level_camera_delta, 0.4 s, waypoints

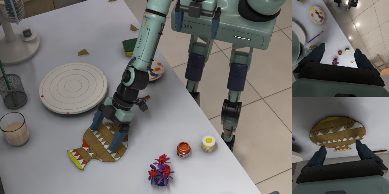R -171 1126 831, -48 79 -38, 62 0 -78, 94. L 121 834 996, 0 100 0, 94 0 -35, 94. Camera 1910, -2 75 66, 100 3 0

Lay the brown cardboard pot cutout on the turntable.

R451506468500499500500 L500500500
